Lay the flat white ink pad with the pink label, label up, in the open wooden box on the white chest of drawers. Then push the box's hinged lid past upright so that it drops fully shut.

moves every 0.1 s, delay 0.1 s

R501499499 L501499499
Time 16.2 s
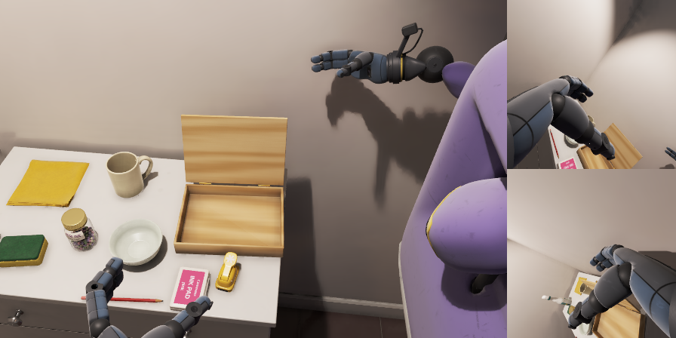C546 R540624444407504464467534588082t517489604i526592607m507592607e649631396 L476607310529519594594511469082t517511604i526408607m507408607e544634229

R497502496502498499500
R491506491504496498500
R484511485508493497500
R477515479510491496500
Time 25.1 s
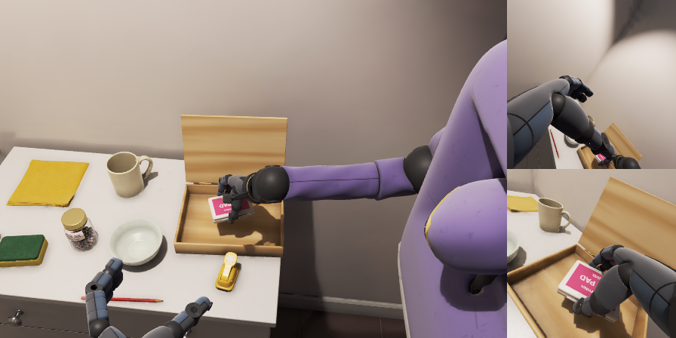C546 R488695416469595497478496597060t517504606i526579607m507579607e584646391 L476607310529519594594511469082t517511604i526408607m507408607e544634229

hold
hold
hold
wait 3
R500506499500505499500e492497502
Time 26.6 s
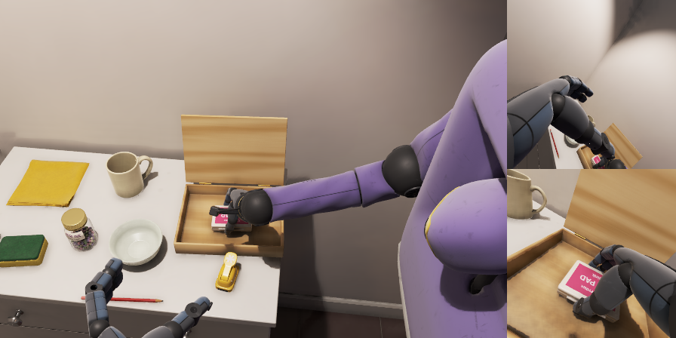C546 R488708416469595505504497600060t517504606i526579607m507579607e573643388 L476607310529519594594511469082t517511604i526408607m507408607e544634229

R502506500
hold
hold
hold
R501502499t501518499i500487499m500493500
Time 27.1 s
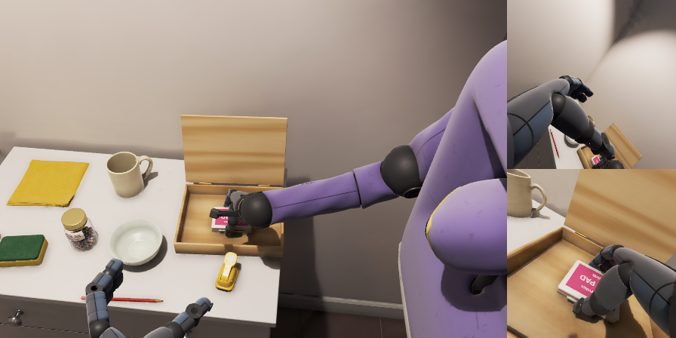C546 R488709416469595505504496600060t517503606i526579606m507579606e572642388 L476607310529519594594511469082t517511604i526408607m507408607e544634229

R500502499t500506500i500496500m500498500
Rt500499500i500501500m500501500
Rt500497500i500503500m500503500
R501501500t500496500i500505500m500505500
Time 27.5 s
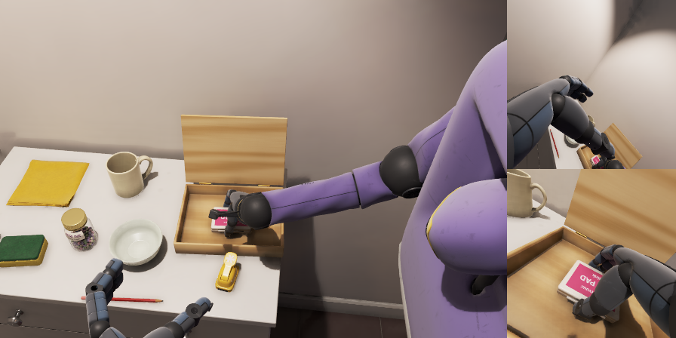C546 R487709416469595506505496600064t517501606i526581606m507581606e571642388 L476607310529519594594511469082t517511604i526408607m507408607e544634229

R501498501t500487498i500513500m500513500
R502490501m500514500
R502478501t500492499i500507500
R504466502m500502500e512502513
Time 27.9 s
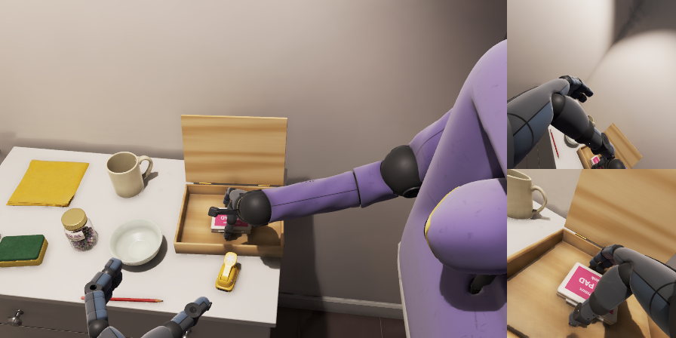C546 R488703416469595505504497600082t517488604i526593606m507593606e574643389 L476607310529519594594511469082t517511604i526408607m507408607e544634229

R507457505m500499500e514501517
R512453509501500500500e517502516
R516450512503500500500i500499500e517501516
R518449513503500500500e516500517
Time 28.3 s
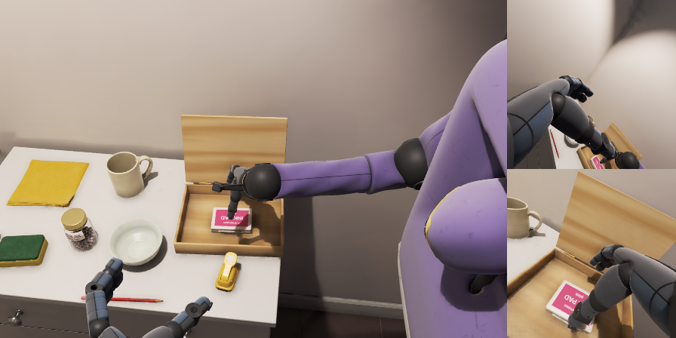C546 R492686419469595507505495600082t517489604i526592606m507592606e581644396 L476607310529519594594511469082t517511604i526408607m507408607e544634229

R519449514503500500500e514498517
R519450514503500500500e511496517
R518450516503500500500e508495518
R517455523502500500500e507493521
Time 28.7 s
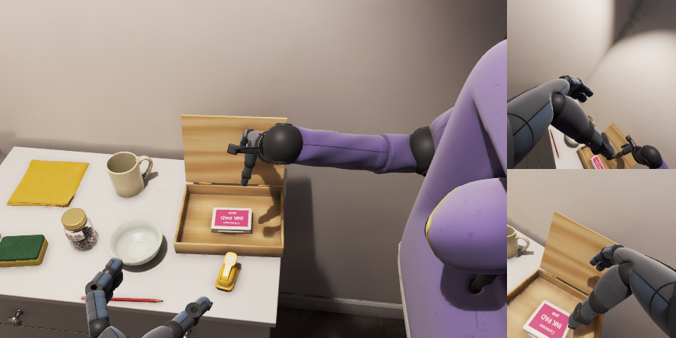C546 R499664426469594511505490599082t517489604i526592606m507592606e587642404 L476607310529519594594511469082t517511604i526408607m507408607e544634229

R515463530502500500500
R511475535503500501500
R507487535
R504495528502500500500
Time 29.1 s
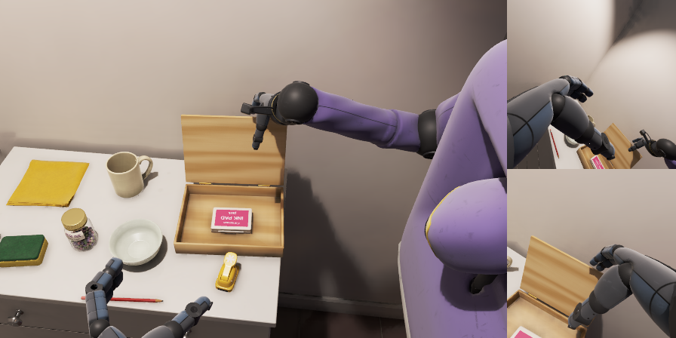C546 R504653440468594513504488599082t517489604i526592606m507592606e591639412 L476607310529519594594511469082t517511604i526408607m507408607e544634229

R502499518
R501500508
hold
hold
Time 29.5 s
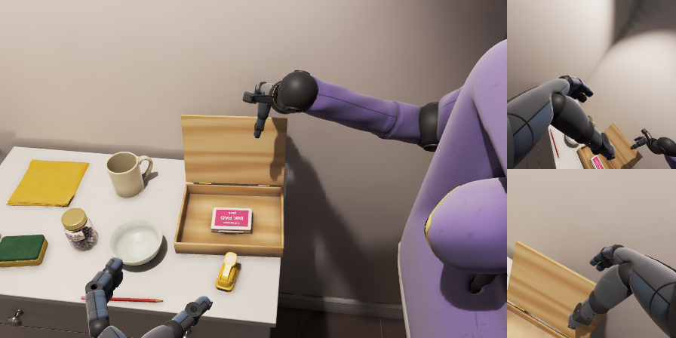C546 R505653445469594514504486599082t517489604i526592606m507592606e591638414 L476607310529519594594511469082t517511604i526408607m507408607e544634229

hold
R502508500
R502518500e505502498
R502522496e505503496
R502520491500501501500e504505493
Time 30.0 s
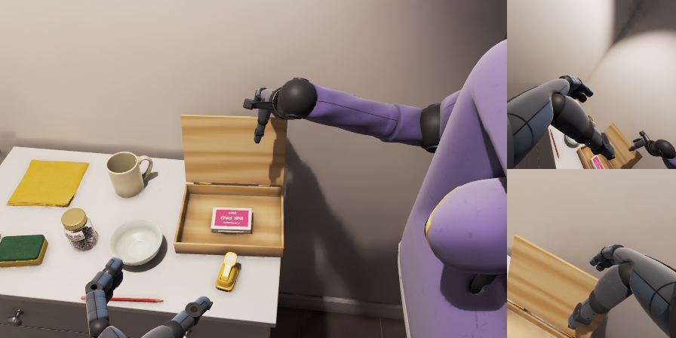C546 R505661444468594515505486599082t517489604i526592606m507592606e593639413 L476607310529519594594511469082t517511604i526408607m507408607e544634229

R502512482
R501503474
R500499470
R500499469
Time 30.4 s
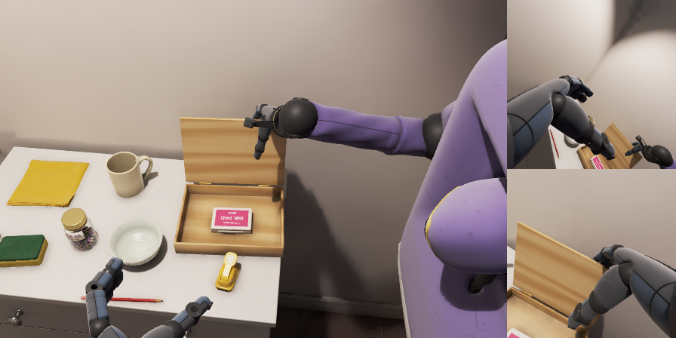C546 R505663435468594515505486599082t517489604i526592606m507592606e593642408 L476607310529519594594511469082t517511604i526408607m507408607e544634229

R500499469
R500499469
R500499468e493504487
R500498468
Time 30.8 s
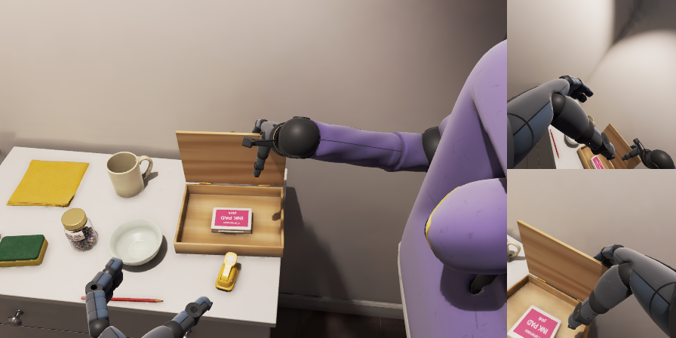C546 R504663421468593515505486599082t517489604i526592606m507592606e591644401 L476607310529519594594511469082t517511604i526408607m507408607e544634229

R502495466501500501500
R505491463501500502500
R508486463501500504500
R509484466501500505500
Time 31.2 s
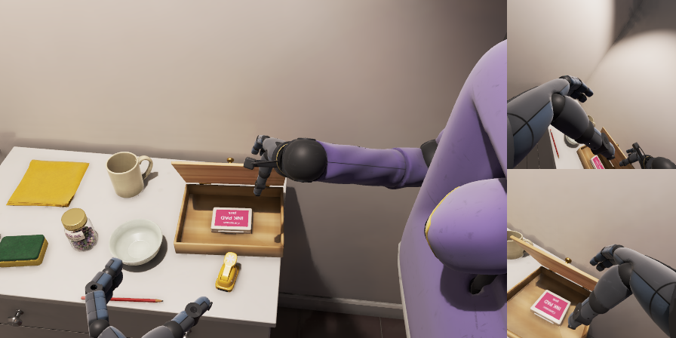C546 R505660406465592516506485599082t517489604i526592606m507592606e590646394 L476607310529519594594511469082t517511604i526408607m507408607e544634229

R508487475501500504500
R505492485501500502500
R503496493
hold
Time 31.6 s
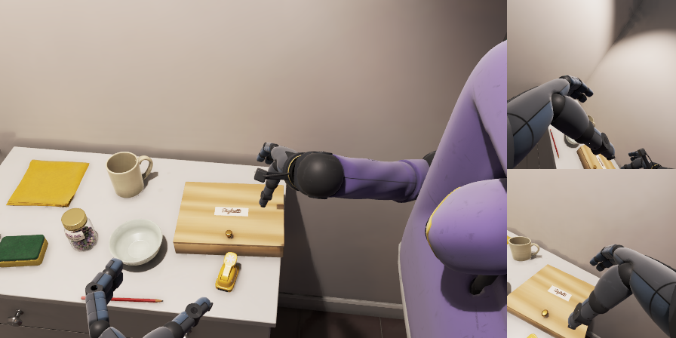C546 R507656398461590518506484598082t517489604i526592606m507592606e591648390 L476607310529519594594511469082t517511604i526408607m507408607e544634229

hold
hold
hold
hold
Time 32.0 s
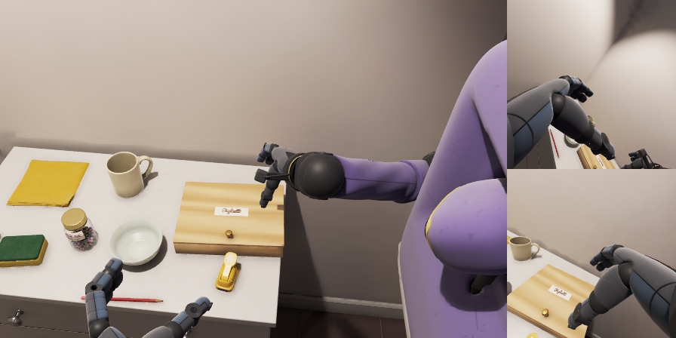C546 R507656398461591517506484598082t517489604i526592606m507592606e591648390 L476607310529519594594511469082t517511604i526408607m507408607e544634229

hold
hold
hold
hold
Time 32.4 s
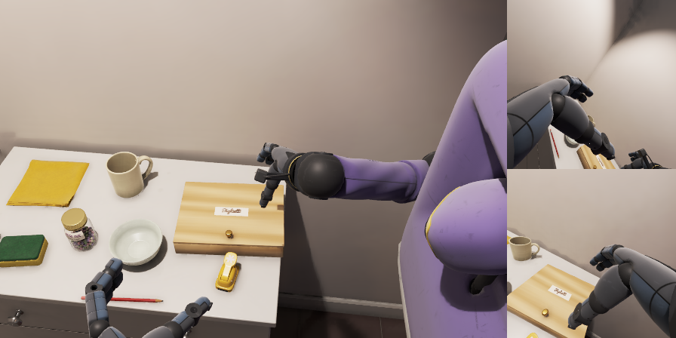C546 R507657398461591517506484598082t517489604i526592606m507592606e591648390 L476607310529519594594511469082t517511604i526408607m507408607e544634229

done
